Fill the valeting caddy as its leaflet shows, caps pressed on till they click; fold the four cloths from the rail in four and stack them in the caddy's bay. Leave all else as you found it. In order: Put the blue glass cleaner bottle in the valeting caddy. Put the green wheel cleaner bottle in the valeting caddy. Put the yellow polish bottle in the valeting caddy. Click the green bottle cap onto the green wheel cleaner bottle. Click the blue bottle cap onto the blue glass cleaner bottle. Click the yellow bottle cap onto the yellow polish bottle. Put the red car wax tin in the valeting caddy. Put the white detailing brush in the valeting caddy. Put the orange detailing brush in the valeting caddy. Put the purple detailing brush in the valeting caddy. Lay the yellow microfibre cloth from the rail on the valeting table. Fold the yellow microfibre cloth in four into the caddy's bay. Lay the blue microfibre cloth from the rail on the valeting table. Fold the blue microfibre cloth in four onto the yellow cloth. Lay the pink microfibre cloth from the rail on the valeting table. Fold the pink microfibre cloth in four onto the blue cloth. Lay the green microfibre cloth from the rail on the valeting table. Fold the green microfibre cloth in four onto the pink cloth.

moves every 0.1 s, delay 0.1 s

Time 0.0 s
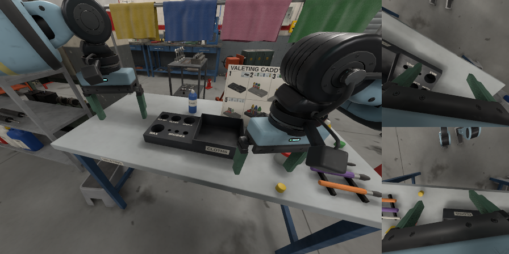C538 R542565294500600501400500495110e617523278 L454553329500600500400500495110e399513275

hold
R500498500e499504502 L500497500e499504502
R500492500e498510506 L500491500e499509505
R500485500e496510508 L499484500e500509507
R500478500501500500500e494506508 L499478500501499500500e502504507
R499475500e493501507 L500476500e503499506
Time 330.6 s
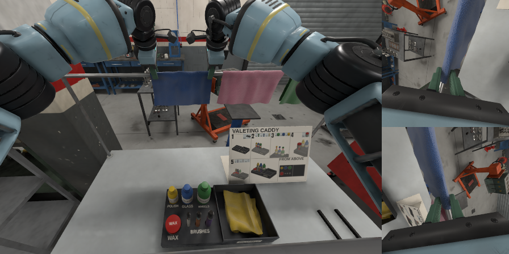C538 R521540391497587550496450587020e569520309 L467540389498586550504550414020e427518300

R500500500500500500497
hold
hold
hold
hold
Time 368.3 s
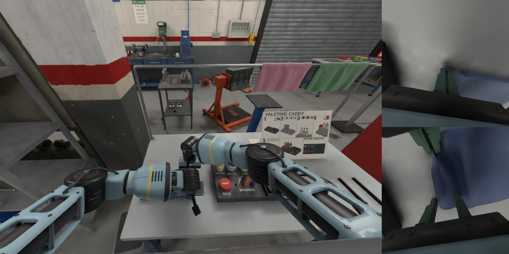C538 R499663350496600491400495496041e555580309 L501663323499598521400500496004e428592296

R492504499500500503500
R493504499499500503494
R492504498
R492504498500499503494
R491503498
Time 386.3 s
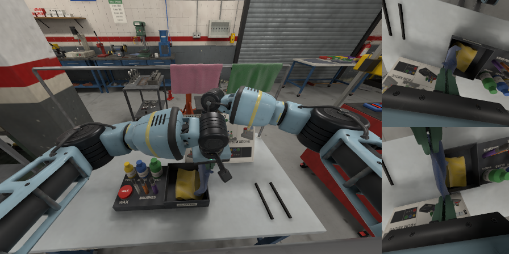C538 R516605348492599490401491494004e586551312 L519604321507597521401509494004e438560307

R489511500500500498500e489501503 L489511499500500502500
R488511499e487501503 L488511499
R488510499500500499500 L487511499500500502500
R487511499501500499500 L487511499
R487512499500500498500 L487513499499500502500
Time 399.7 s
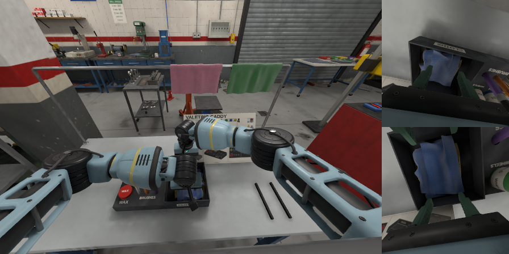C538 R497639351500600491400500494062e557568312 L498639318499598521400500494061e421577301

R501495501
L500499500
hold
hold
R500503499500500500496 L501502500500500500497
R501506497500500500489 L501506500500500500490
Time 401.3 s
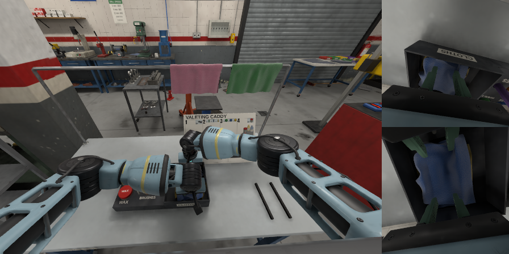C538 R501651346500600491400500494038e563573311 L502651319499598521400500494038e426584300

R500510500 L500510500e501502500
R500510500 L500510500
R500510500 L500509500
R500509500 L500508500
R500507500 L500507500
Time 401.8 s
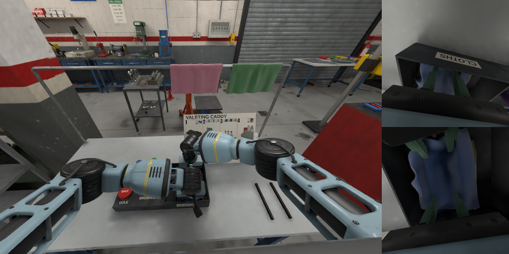C538 R501657345501600491400500494038e561576310 L502656318499598521400500494035e427586299

R500504500500500500497 L500505500
R500502500500500500508
hold
hold
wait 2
R500500500500500500494 L499500500500500500494
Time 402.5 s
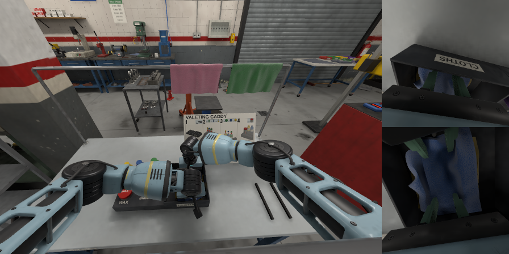C538 R501659345501600491400500494036e561578310 L502658319499598521400500494035e427587298

hold
L500500500
hold
hold
hold
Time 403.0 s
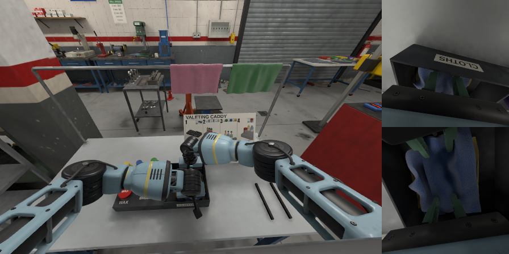C538 R501659345501600491400500494030e561578310 L502658319499598521400500494029e427587298

hold
hold
R500500500500500500494 L500500500500500500494
hold
hold
hold
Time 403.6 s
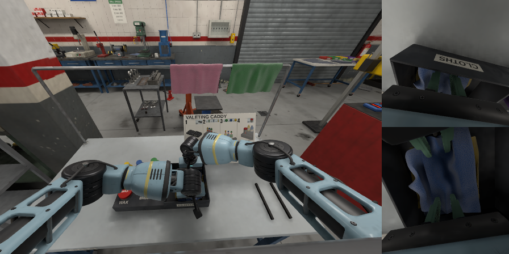C538 R501659345501600491400500494024e561578310 L502658319499598521400500494023e427587298

R500500500500500500494 L500500500500500500494
hold
hold
hold
R500500500500500500494 L500500500500500500494
hold
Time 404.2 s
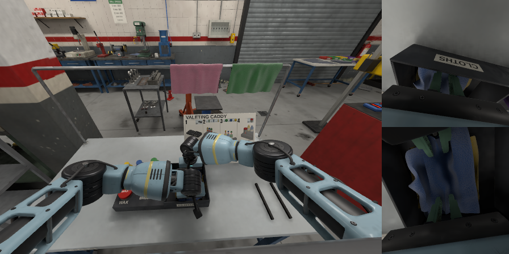C538 R501659345501600491400500494012e561577310 L502658319499598521400500494011e427587298

hold
hold
R500500500500500500496 L500500500500500500496
hold
R500500500500500500497 L500500500500500500497
hold
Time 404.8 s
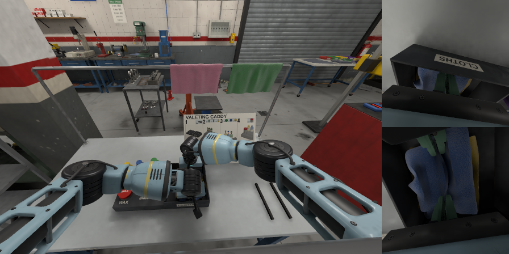C538 R501659345501600491400500494003e561577310 L502658318499598521400500494002e427587298

hold
hold
hold
R500500500500500500504 L500500500500500500504
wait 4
R500499500 L500499500
R500497500 L501497501
R501494501 L501494501
R502492501 L502492501
R502491501 L502491501
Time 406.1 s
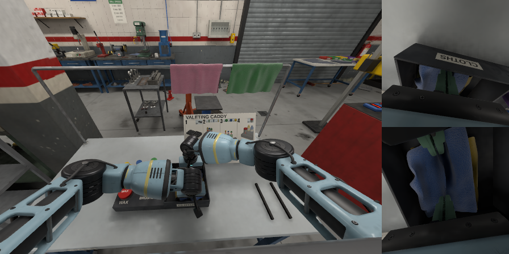C538 R501657345501600491400500494003e561577310 L502657319499598521400500494002e427586299

R502491501 L503491501
R502492501 L503491501
R503493500 L503492501
R504495501 L504494500
R505496501 L505496500
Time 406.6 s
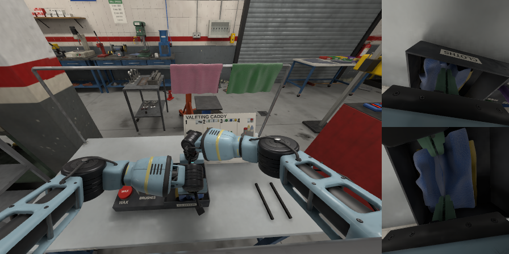C538 R503653346501600491400500494003e564574311 L504652319499598521400500494002e428584300

R506498501 L507498501
R508499502 L508500502
R508501502 L508501501
R507501501 L508501501
R506502501 L508502501
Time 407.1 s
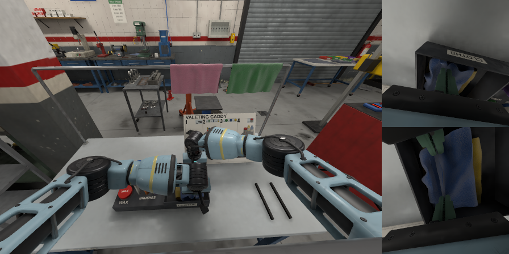C538 R506652346501600491400500494003e567573311 L507651320499598521400500494002e431584300

R506503502 L506504501e506499501
R505505501 L504505501
R504506501 L504505501
R502506501 L503506500
R502506501 L502507500
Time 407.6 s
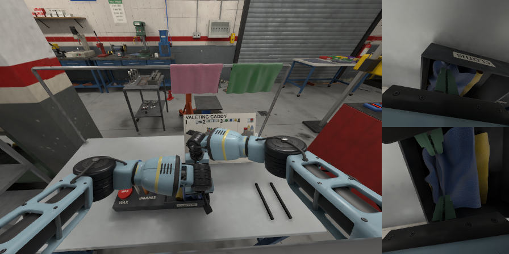C538 R509654347501600491400500494003e569574311 L510654320499598521400500494002e435585300

R501505501 L501506500
R501503500 L501503501
L501501501
hold
R500501500
hold
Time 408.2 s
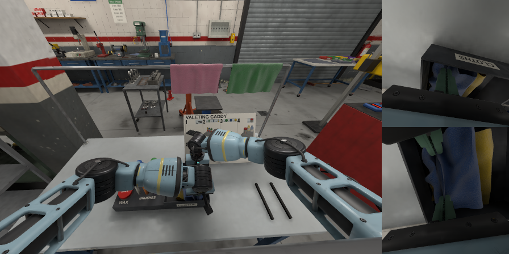C538 R509656347501600491400500494003e569575310 L511655320499598521400500494002e436586300

hold
R500499500 L500499500
R500498500 L500497500
R501495500 L500494500
R501492500 L501491500
R501490501 L501490500
R501490501 L501490500
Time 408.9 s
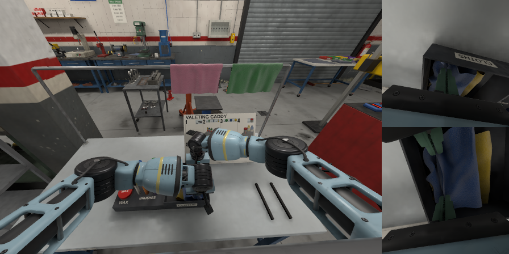C538 R510654347501600491400500494003e569574311 L511653320499598521400500494002e436585300

R502493500 L502493501
R504497500 L504497501
R505501500 L506501500
R505503501 L506503500
R504505500 L504504500
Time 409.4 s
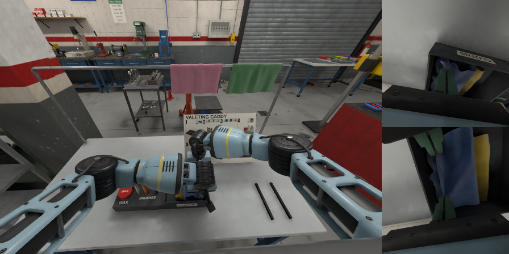C538 R511651347501600491400500494003e572572311 L513650320499598521400500494002e437584301

R502505500 L502505500
R500506500 L500506500
R498506500 L498507500
R497506500 L497506500
R496505500 L497505500
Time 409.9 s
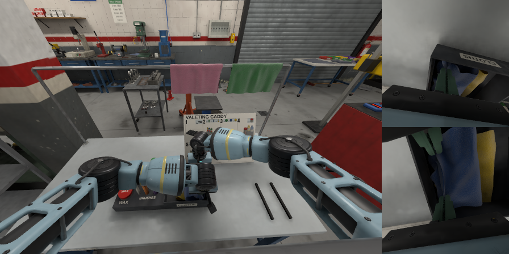C538 R512654347501600491400500494003e571574311 L513653320499598521400500494002e438585300

R496505500 L496505500
R496505499 L495505499
R496505499 L495505499
R496505500 L495505499
R497504500 L496503500
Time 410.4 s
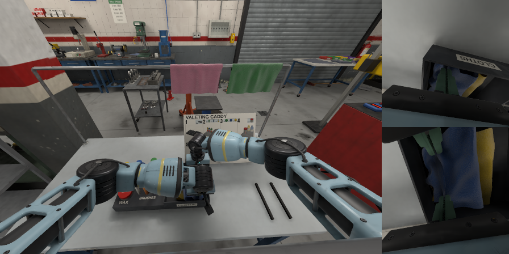C538 R510656347501600491400500494003e569575310 L511656320499598521400500494002e436587299

R498503500 L498502500e498497501
hold
hold
hold
hold
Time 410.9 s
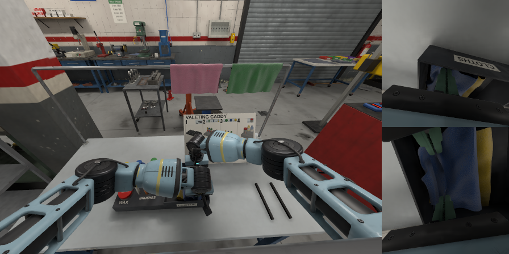C538 R509657347501600491400500494003e567576310 L510657320499598521400500494002e436586299

hold
R500500500500500500510 L500500500500500500510
R500500500500500500505 L499500500500500500505
R500500500500500500511 L499500500500500500505
R499500500 L499500500
R498499500500500500516 L499499500500500500514
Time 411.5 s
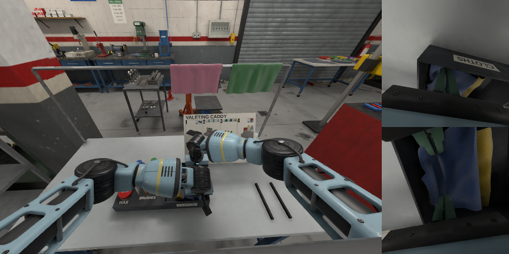C538 R509657347501600491400500494007e567576310 L510657320499598521400500494008e435586299

L498499500
R499497500500500500505 L498497500500500500505
R498494500 L499494500
R498490501500500500503 L499490500500500500503
R498488501 L499488500
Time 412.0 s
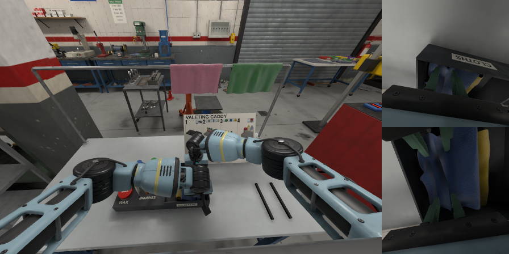C538 R508656347501600491400500494028e567575310 L509655320499598521400500494027e434586300

R498486501500500500503 L498486500500500500503
R497485501 L497485499
R495485502500500500505 L496485499500500500504
R492486502 L493486499
R488486503500500500505 L490487498500500500506
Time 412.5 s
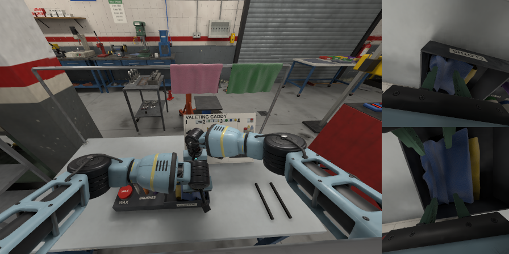C538 R506648348501600491400500494039e567572312 L508648320499598521400500494037e432582301

R486486503 L488487497
R486488503500500500503 L488488498
R489491502 L491490499e491491502
R493494501 L495494499
L498498499
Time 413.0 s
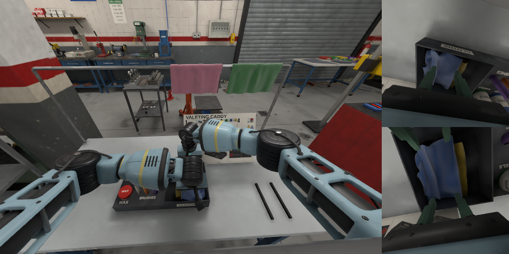C538 R500642349501600491400500494047e562569312 L502641319499598521400500494043e426579302

L499500500500500500503
hold
hold
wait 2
R500502500 L500502500
R499505500 L499505500
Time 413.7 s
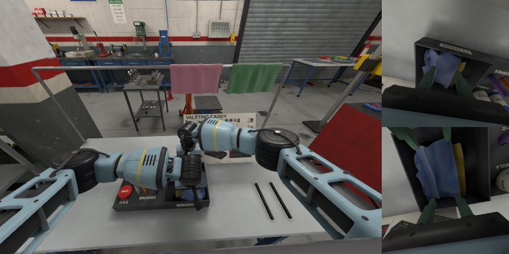C538 R499641350501600491400500494047e561568312 L502641319499598521400500494046e425578302

R498509500 L498509500
R497512500500500500503 L497512501
R497514499 L498514501
R498514499 L498514500
R499513499 L499513500
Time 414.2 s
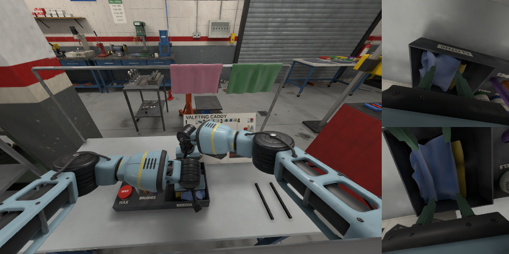C538 R498646349501600491400500494050e559571311 L501646319499598521400500494046e425581301

R499513500 L499512500500500500503
R500512500 L500510500
R500510500500500500508 L501509500500500500509
R501509500 L501509500
R501509500500500500507 L501509500500500500514
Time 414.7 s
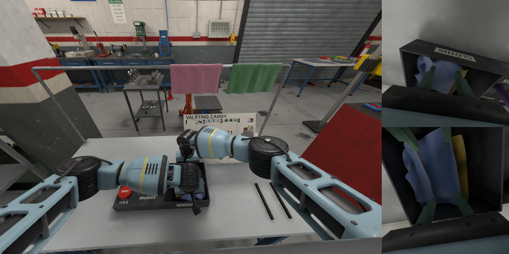C538 R498653349501600491400500494055e556575310 L501652319499598521400500494046e425584299

R501508500 L500509500
R500507500500500500504 L500508500500500500503
R500507500 L500507500
R500506500 L501507500
R500506500 L501506499
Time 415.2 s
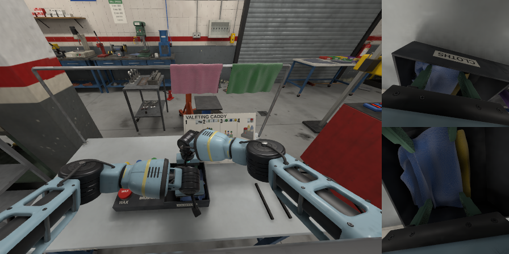C538 R498657349501600491400500494066e555577309 L501656319499598521400500494063e426586298

R500505500500500500504 L500506499500500500504
R500505500 L500506500
R500505500 L500506500
R501504500 L500504500
L500503500
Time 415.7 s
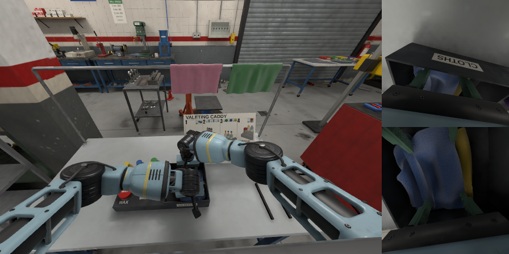C538 R498660349501600491400500494070e554578309 L501659319499598521400500494068e426588298

hold
hold
hold
R500499500 L500499499e501496502
R500497500 L500496500
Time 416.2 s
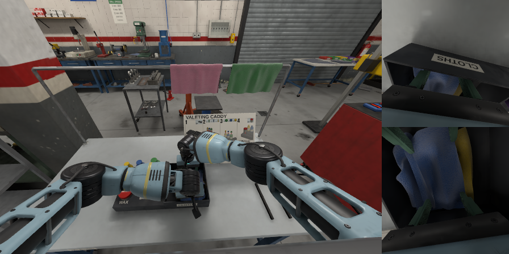C538 R498660349501600491400500494070e554579309 L501660319499598521400500494068e427588298

R500492501 L500492500
R500487501 L500488500
R500484500 L500484501
R500484500 L500484500
R500483501 L500483500
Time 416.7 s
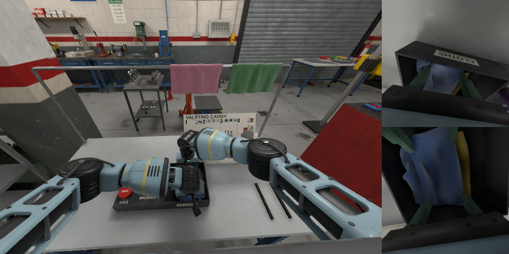C538 R498654349501600491400500494070e556576310 L501654319499598521400500494067e426585299

R500483501500500500496 L499482500499500500497
R500481502 L498480499
R500479503500500500495 L497479498500500500494
R500477503 L497478497e495487504
R499477504 L497477498e496486505
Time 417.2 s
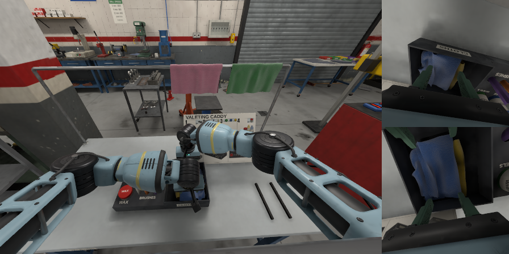C538 R498644350501600492400500494061e558570312 L500644318499598520400500494061e424581301

R499482503 L498482498
R500490502 L498489498
R501495501
hold
hold
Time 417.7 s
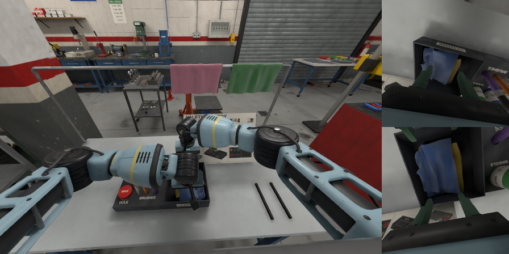C538 R498637351501600492400500494061e559566313 L499637317499598521400500494061e422576302

hold
R501495501501501500497 L500495501500499500497
R502489502502502500500 L499488501501497500495
R504478503503505500500 L497477501501495500500
R506470503504507500493e514478503 L495469502501493500495
R508462505506509500500 L494462504502491500500
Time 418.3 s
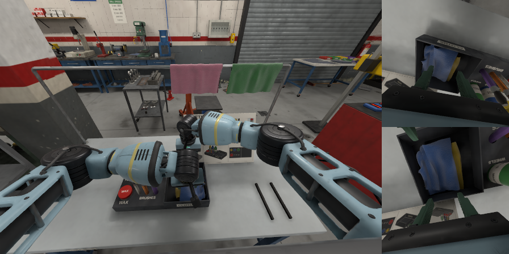C538 R499632352501600494400500498058e562563313 L498631318498598521400500490056e422574302

R510459506507510500500 L493459505502490501500e498477505
R510460507507512499500 L490460507502488501500e498476505
R510463508506514497500 L488462510503486502500e498477504
R509466508505515497500 L485465513503485502500e497470503
R509467510506516497497 L484467516503484502497e496459503
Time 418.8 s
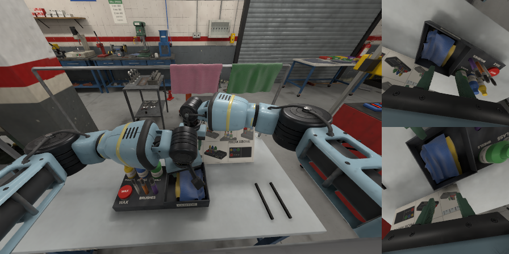C538 R504611355502600506402501519051e569550314 L493611321492597524405499470051e420563305

R510469510506516497500 L483469516503484502500e496455501
R510470510506516496500 L483470515503484503500e496461499
R510469510506516496500 L482469516503484503500e498462496
R509469509506516497500 L482469516503484502500e498465495
R509470509506516497500 L483470516503484502500e499465494
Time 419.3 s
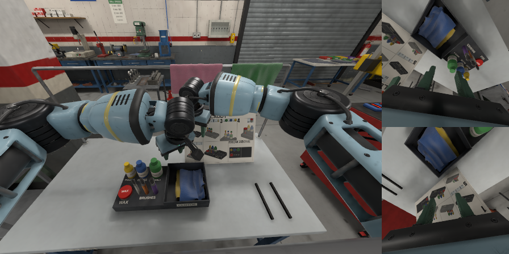C538 R509594361512598515412503547048e569539313 L484593330480594526418498443048e418541305

R509470509505516497500 L483471515503484503500e501468494
R510469510506516497500 L484469515503485503500e503467492
R510470510506515496500 L483468517503484502500e502469491
R510470509507513498500 L483468519504484500500e501470490
R509471509508512500500 L485468522505484497500e499475490
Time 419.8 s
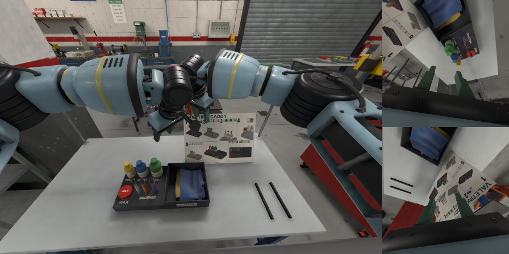C538 R514577366523596518432502573048e565530312 L476577338467591524437498422048e420523301

R508470510509509504500 L487466526506485492500e494483491
R505470511510506508500 L491466527507487487500
R504468512510507510500 L494468527507489487500
R503466512510509511500 L496468528508489488500
R503466512509509511500 L496467529509489488500
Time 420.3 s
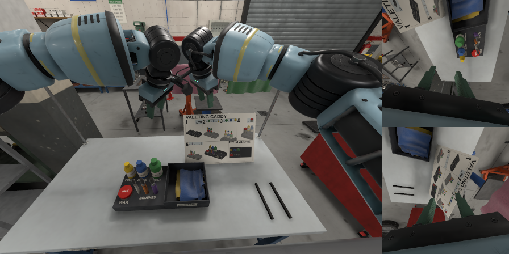C538 R518560371518595526451486586048e567522310 L471559351474592528459515410048e418515297

R504466512508510511500 L496467528508490488500
R504467512508510511500 L495467528508491489500
R503466512508510510500 L495468528509490489500
R504466512508511510500 L496467528509490489500e507491497
R504466511508511511500 L496467528509490489500e510494499
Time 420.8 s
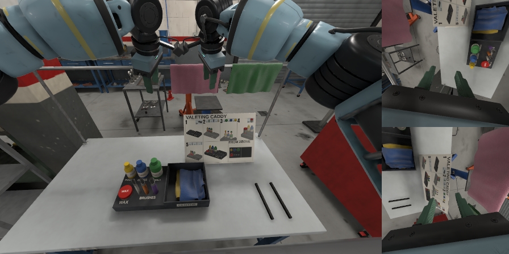C538 R519542377505592538472465589048e570516307 L468541366488592538482536408048e418512296

R504470510508509510500 L496470525508491490500e510497501
R503474509506508508500 L496476522506493491500
R502483507504506505500 L498484516505495494500
R501487504503503503500 L498488510504497496500
R500494501502501502500 L499494504
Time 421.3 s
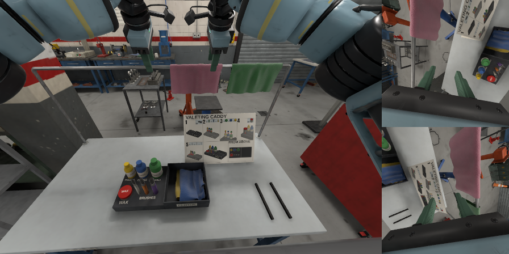C538 R521527382498587548494452587048e571511304 L467527378497587549503549413048e424510296

hold
hold
hold
L500500500500499500500
R500500500
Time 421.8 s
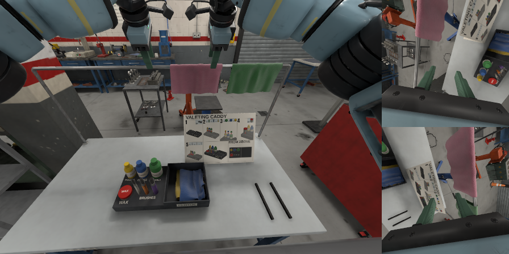C538 R521525382497587550495450586048e571511304 L466525379498587550504550414048e424509296

B503498500
B513493500
B527485501
B539479501
B547474501
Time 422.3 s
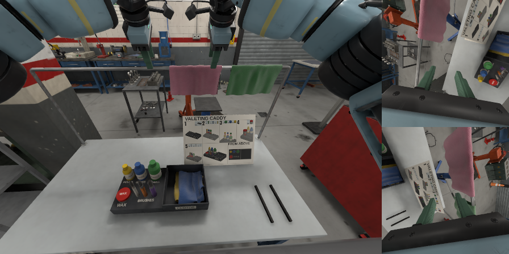C537 R521524382497586551495449586048e572511306 L467524379498586551505551414048e425509298

B550473501
B548474501
B540478501
B528485500
B515492500
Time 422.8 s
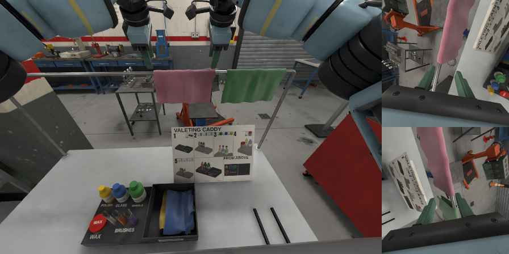C538 R521525382497587550495450587048e571511303 L466525379497587550505550413048e424509295

hold
hold
hold
hold
hold
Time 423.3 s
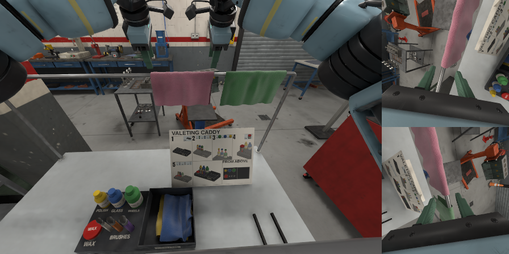C538 R521525382497586550495450586048e571511305 L467525379498586550505550414048e425509296

hold
hold
hold
hold
hold
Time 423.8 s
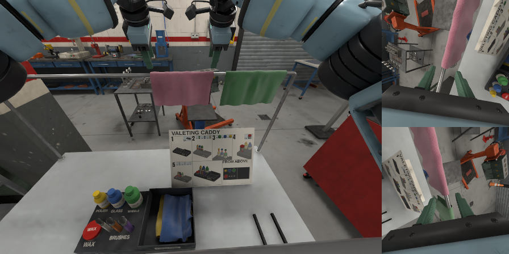C538 R521525382497586550495450586048e571511304 L467525379498587550505550414048e425509296

R500503502 L500503502
R500505503 L500505504
R499509505 L500509506
R499513508 L501514509
R499514509 L501516510
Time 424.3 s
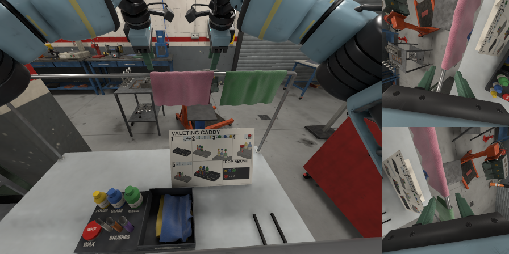C538 R521527383497587550495450586048e571512305 L467527381498586550505550414048e425511297

R500513508 L500514509
R500511507 L500512508
R499511507 L499512507
R499512507 L499511507
R500511507 L500511507
